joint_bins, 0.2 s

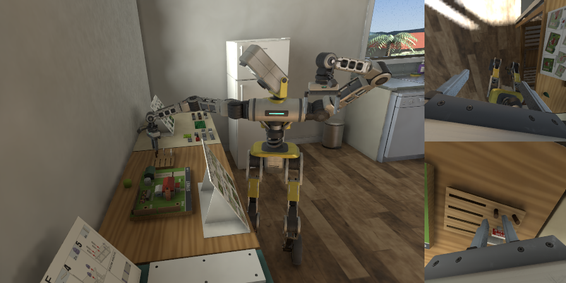R joints 87 117 -105 53 -77 76 -25, 37 -761 871, 1 0 -100, -64 -77 0, 29. L joints 155 46 -110 110 141 -103 62, 289 181 1208, 0 0 -100, 0 -100 0, 110. Torso joints 387. Base. Camera 1429 -10 1540, -89 -23 -39, -23 97 -5

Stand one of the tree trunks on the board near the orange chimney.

130 126 122 124 130 126 129 67 128 128 128 128 128 128 128 255 128 128 128 128
